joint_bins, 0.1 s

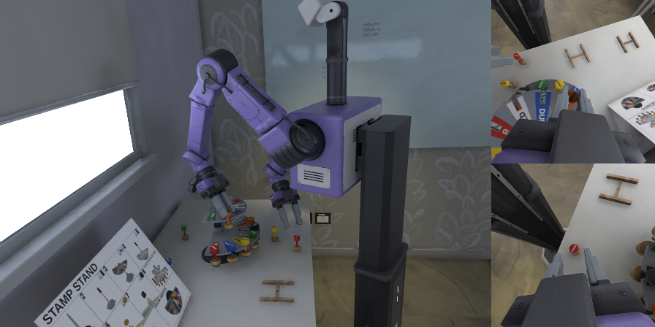R joints 64 24 79 118 -69 -73 -41, 189 55 98, -51 30 -81, 51 86 0, 43. L joints 146 14 2 122 2 -75 -150, 298 279 213, -59 5 -80, 6 100 1, 20. Torso joints 833. Base. Camera -434 1085 730, 59 -74 -31, -79 -60 -7

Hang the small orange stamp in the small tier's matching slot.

128 128 128 128 128 128 128 117 125 127 130 125 129 128 129 0 128 128 128 128
